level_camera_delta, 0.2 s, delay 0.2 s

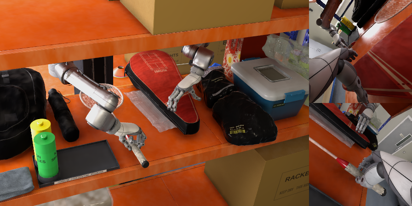R -35 1015 1208, 17 99 1, 89 -16 43, 19, tips 17 41 134, 25 76 136, 7 76 135, -11 46 60. L 188 969 1461, 12 98 -17, 83 0 56, 104, tips 7 29 121, 25 -132 121, 6 -129 124, -11 -127 123. Base. Camera 1064, 3 55 83, 100 -5 0

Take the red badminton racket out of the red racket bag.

R500524499501499501485t505543474i498476492m499479492r500499501 L500480500500500500500t499506496i500497497m500492494r500490492 B500500500
